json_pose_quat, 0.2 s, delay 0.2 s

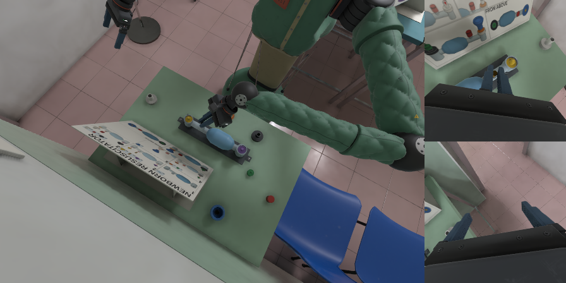R 660 -525 978, 55 -27 -79, -43 -90 0, 110. L 732 -27 911, 51 -43 -75, -65 -76 0, 11. Base. Camera 981 138 1630, -28 -12 -95, -57 82 6
{"right": {"position": [0.660, -0.525, 0.978], "rotation": [0.073, 0.922, -0.210, 0.318], "gripper": 0.110}, "left": {"position": [0.732, -0.027, 0.911], "rotation": [0.124, 0.877, -0.323, 0.334], "gripper": 0.011}, "base": [0.000, 0.000, 0.000]}

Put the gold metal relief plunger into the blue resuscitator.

{"left": {"position": [0.732, -0.026, 0.906], "gripper": 0.000}}
